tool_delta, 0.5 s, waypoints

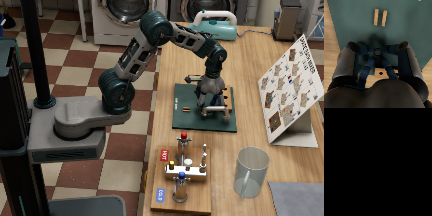R 231 1184 1473, -1 100 0, 66 0 75, 39, tips 0 -29 158, 29 0 157, 0 29 157, -29 0 157. Base. Camera 1221, 2 63 77, 100 -3 0

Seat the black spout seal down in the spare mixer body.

R500500510500500500494t500505500i495500500m500495500r505500500 B500500500
